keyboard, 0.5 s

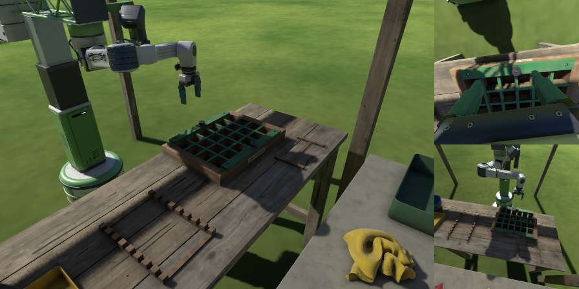R -139 538 1289, 0 100 0, 61 0 79, 92. Base. Camera 748, -1 53 85, 100 2 0

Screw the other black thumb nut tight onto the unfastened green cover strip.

> a2 r1 z2
